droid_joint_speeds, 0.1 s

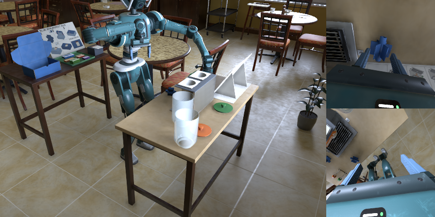R joints 128 70 -107 127 -68 98 -97, 330 -280 394, 0 0 -100, -45 -89 0, 110. L joints 78 30 -111 62 -86 62 27, 552 237 67, 0 0 -100, 11 99 0, 58. Torso joints 466. Base. Camera 1453 -1542 1009, -51 69 -51, 80 60 1

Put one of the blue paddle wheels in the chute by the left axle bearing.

[0.00, 0.01, 0.00, 0.00, 0.00, 0.00, -0.01, 0.00, -0.08, -0.06, 0.00, -0.12, 0.00, -0.05, -0.04, 0.47, 0.000, 0.000, 0.000, 0.00]
